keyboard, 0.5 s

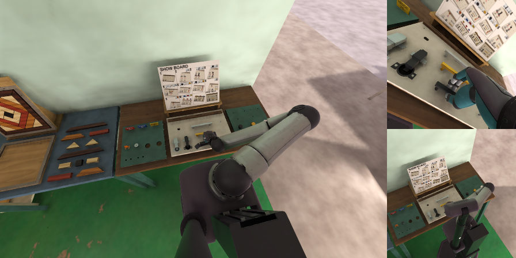R 88 826 374, 0 100 0, -20 0 98, 8, tips 15 36 124, 24 58 125, 6 58 124, -10 43 56, -22 42 51. Base. Head -12 60. Camera 1752, 0 87 50, 100 0 0

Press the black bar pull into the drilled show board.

> r7 x8 thumb -2 -18 7 index 1 9 3 middle 1 8 3
